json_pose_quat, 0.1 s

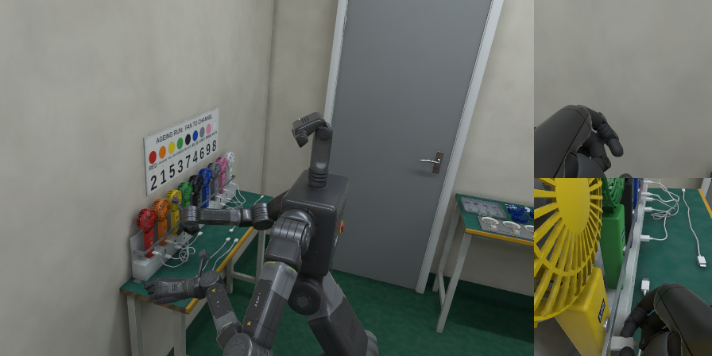R 622 -200 86, 59 2 -81, -13 -98 -13, 0, tips 13 37 104, 19 56 107, 7 45 63, -10 42 56, -22 42 51. L 434 261 162, 68 -32 -66, -65 -68 -34, 9, tips 17 -30 107, 18 -65 108, 7 -44 74, -10 -40 66, -21 -39 59. Base. Camera -201 1160 1023, 28 -88 -38, -94 -33 7
{"right": {"position": [0.622, -0.200, 0.086], "rotation": [0.040, -0.947, 0.084, -0.308], "gripper": 0.000, "thumb": [0.013, 0.037, 0.104], "index": [0.019, 0.056, 0.107], "middle": [0.007, 0.045, 0.063], "ring": [-0.010, 0.042, 0.056], "little": [-0.022, 0.042, 0.051]}, "left": {"position": [0.434, 0.261, 0.162], "rotation": [0.007, -0.819, 0.402, -0.410], "gripper": 0.009, "thumb": [0.017, -0.030, 0.107], "index": [0.018, -0.065, 0.108], "middle": [0.007, -0.044, 0.074], "ring": [-0.010, -0.040, 0.066], "little": [-0.021, -0.039, 0.059]}, "base": [0.000, 0.000, 0.000]}

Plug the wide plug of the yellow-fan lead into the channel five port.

{"right": {"position": [0.627, -0.199, 0.088], "rotation": [0.040, -0.945, 0.088, -0.312], "thumb": [0.020, 0.054, 0.094], "index": [0.023, 0.038, 0.096], "little": [-0.021, 0.042, 0.051]}, "left": {"rotation": [0.007, -0.819, 0.402, -0.409], "index": [0.018, -0.064, 0.107]}}
